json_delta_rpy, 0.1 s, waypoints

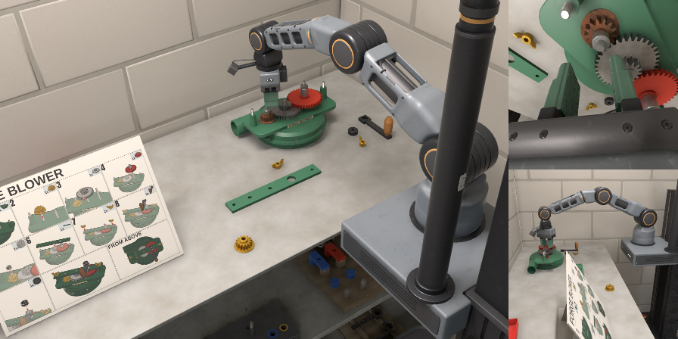R 667 64 148, 0 -1 -100, 87 -50 0, 36. Base. Camera -552 786 1015, 69 -37 -62, -52 -85 -7

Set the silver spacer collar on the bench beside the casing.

{"arm": {"position": {"x": 8.2, "y": -5.2, "z": 1.7}, "rotation": {"roll": 0.2, "pitch": -0.2, "yaw": -1.3}}}
